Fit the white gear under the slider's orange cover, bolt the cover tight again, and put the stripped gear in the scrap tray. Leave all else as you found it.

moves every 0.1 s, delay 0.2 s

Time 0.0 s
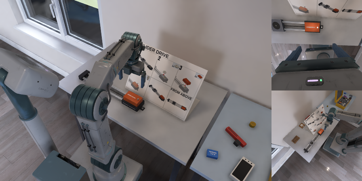C546 R495683435500600500588500452110e464624354

hold
B497500504
B491500514
B481500529
B472499543
R498499499 B464498555
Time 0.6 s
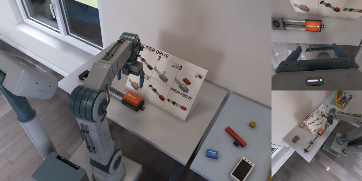C546 R492683434500600500589500454110e463624352

B458497564
B453497569
B451497573
B450496575
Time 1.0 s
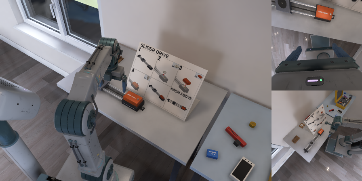C546 R473683425500600500594500467110e456624339

B450496574
B453497568
B458497560
B465498553
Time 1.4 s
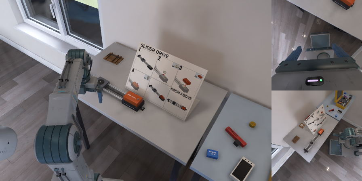C546 R443683403500600500600500491110e449624319

B472498541
B480499527
B490499513
R501501501
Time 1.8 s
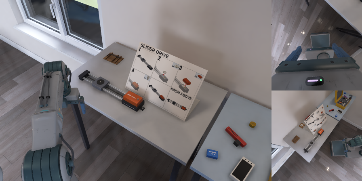C546 R429683387500600500600500506110e448624303

R501501502
hold
hold
hold
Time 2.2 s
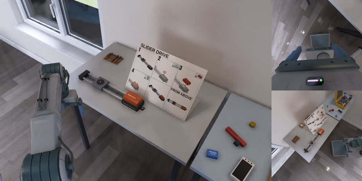C546 R429683386500600500600500507110e448624300

B500500500
R500498500
R500495500e500495500
R500490500e500489500
R500484500e500483500
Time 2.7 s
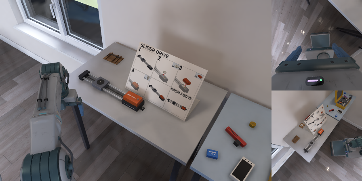C546 R429683386500600500600500507110e448624300

R500480500e500480500
R500475500e500479500
R500474500e500479500
R500476500e500479500
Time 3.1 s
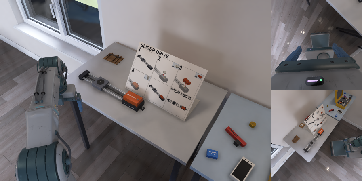C546 R429675386500600500600500507110e448618300

R500479500e500479500
R500481500e500479500
R501480500e500479500
R501479500e500479500
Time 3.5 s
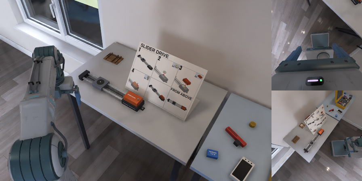C546 R429665386500600500600500507110e448609300

R500479500e500479500
R500479500e500479500
R500479500e500479500
R500480500e500479500
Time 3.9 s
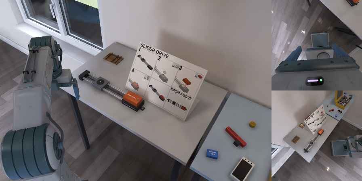C546 R429656386500600500600500507110e448600300

R500480500e500479500
R500479500e500479500
R500478500e500479500
R500479500e500479500
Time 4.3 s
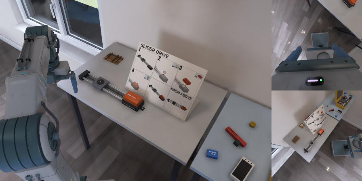C546 R429648386500600500600500507110e448591300

R500480500e500479500
R500480500e500479500
R500479500e500479500
R500480500e500479500
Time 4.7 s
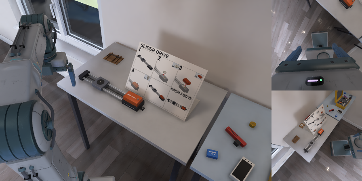C546 R429638386500600500600500507110e448582300

R500483500e500479500
R500489500e500483500
R500495500e500491500
hold
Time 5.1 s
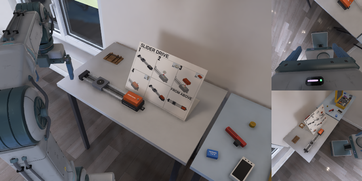C546 R429630386500600500600500507110e448573300

R500499500
hold
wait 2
B504500504
B512500514
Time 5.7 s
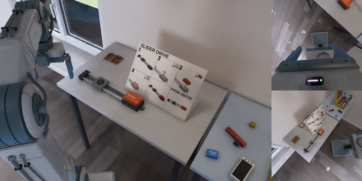C546 R429630386500600500600500507110e448570300

B523501529
B534501544
B544502555
R499500501 B552503564
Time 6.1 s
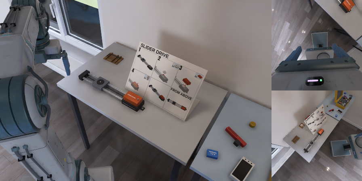C546 R423629391500600500599500512110e447570305

B558504572
B562505576
R499500500 B564505578
B564505577
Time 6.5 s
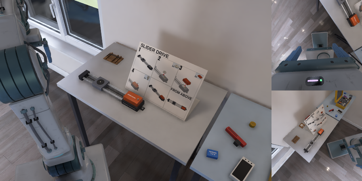C546 R401629407500600500595500531110e441570325

B563505574
B559505570
B553504563
B545503552
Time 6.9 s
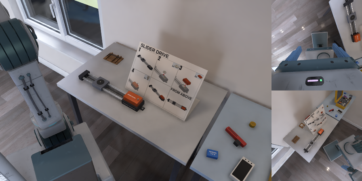C546 R371630420500600500586500552110e429570350

B536502541
B526502529
B515501516
R502499500 B506501503
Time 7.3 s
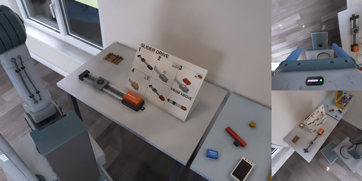C546 R349630424500600500577500564110e416570365

B501501494
B502501487
B505501479
B507501471
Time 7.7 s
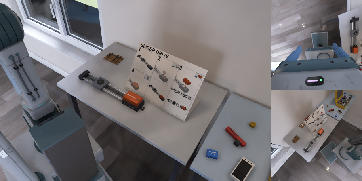C546 R348629426500600500576500565110e413570368

B509501462
R501500500 B511501454
B512501447
B513500439
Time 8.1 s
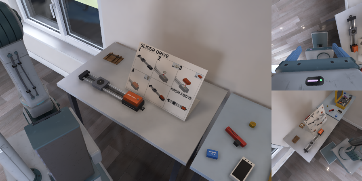C546 R351629433500600500581500559110e412570371

R501500501 B515500433
B517500427
B518500422
B518499416
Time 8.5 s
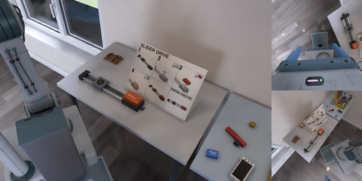C546 R361629450500600500590500543110e410570376

B519499412
B520499410
B521499408
B521499406
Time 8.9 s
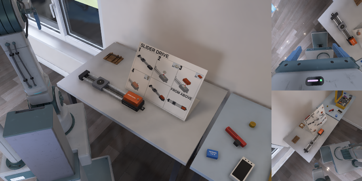C546 R378630467500600500598500522110e409570384

B521498406
B521498407
B521498409
B520498412
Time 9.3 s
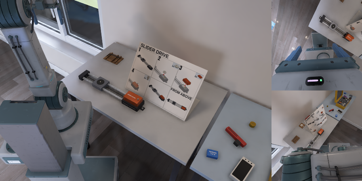C546 R401630481500600500600500496110e410570393

B519498415
B518498419
B517498425
B516499431
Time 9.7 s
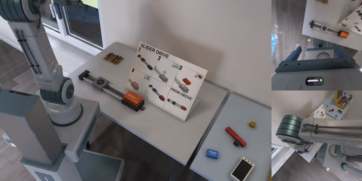C546 R426630489500600500596500472110e414570402

B515499438
B514499443
B512499450
B510499458
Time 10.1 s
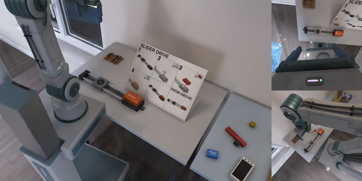C546 R444630491500600500590500456110e418570408

B508499467
B506499475
R499500500 B504499483
B502499491
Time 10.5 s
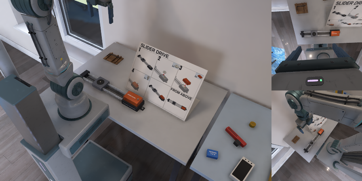C546 R459630490500600500583500444110e421570411

hold
hold
hold
hold
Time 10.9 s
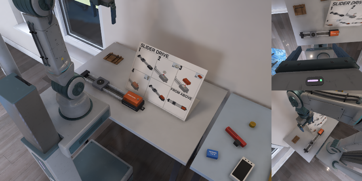C546 R461630490500600500582500442110e422570412

R504507496500506500500 B500500500
R508516491500512500500
R513526486500519500500
R517533482500525500500
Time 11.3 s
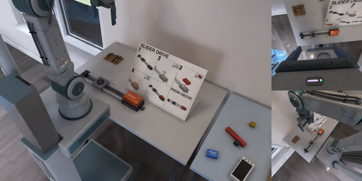C546 R462632489500600500578500438110e422570412

R520538479500529500500
R521540477500531500500
R522542477500532500500
R522542477500532500500
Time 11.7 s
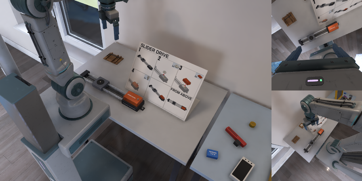C546 R470646481500600500549500413110e421570411

R522542477500532500500
R521541477500531499500
R521541477500531499500
R521541477500532500494
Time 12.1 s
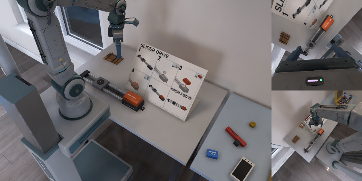C546 R479665471499600500503500400110e423570413

R521541477500532500500
R522542477500531500479
R521542477500531500500
R521541477499532499471
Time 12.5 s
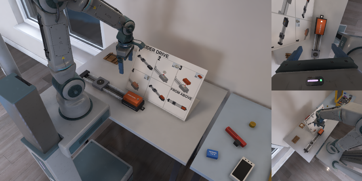C546 R487680463499600500463500407104e431570420

R522541477499532499500
R521541477500531499478
R519539479500528500500
R516535483500523500500
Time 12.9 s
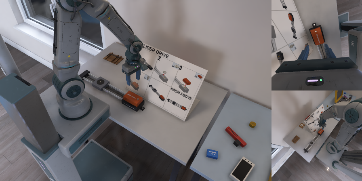C546 R498700452499600500421499439039e446573428

R510528490500514499500
R504521495500506499500
R500511498
R500504500500500500497
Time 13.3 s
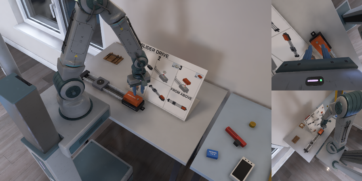C546 R503714446499600500407500464032e461579435

R500500501500500500497
hold
hold
hold
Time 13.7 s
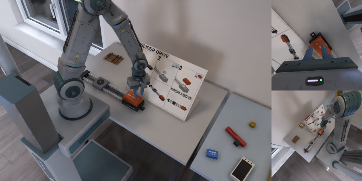C546 R503716446500600500406500465029e464580436

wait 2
R500509500500500500493
R499517500500500500488
R499520501
R499518501
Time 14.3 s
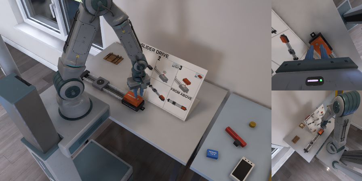C546 R503719446500600500406500465017e465581436

R499513500
R500508500
R500504500
hold
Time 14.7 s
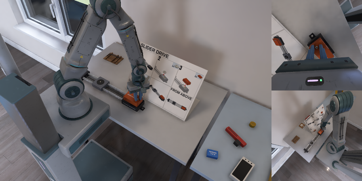C546 R503725446500600500406500465017e472585439

hold
R500500500500500499483
hold
R500500500500500500500
hold
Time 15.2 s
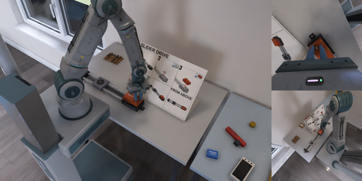C546 R503726446500600500406500465009e472585439

hold
hold
R500500500500478500500
R500500500500455500500
R500500500500445500500
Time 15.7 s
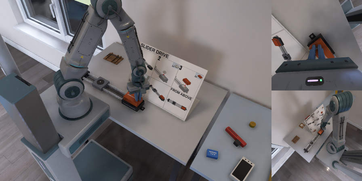C546 R503726446500600500407500462008e472585439

R499500500500447500500
R499500500500460500500
R499500500500474500500
R499500500500481500500
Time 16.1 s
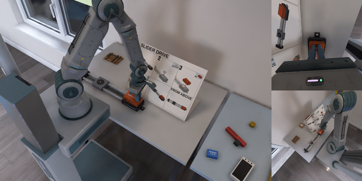C546 R503726446501600500460500408008e474585434

R499500500500483501500
R499500500500482501500
R499500500500479500500
R499500500500467500500e504501488
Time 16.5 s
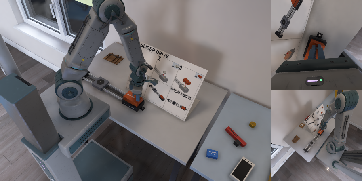C546 R503726446500600500485500401008e475585432

R499499500500454500500
R499499500500447500500
R499499500500445500500
R499499500500445500500
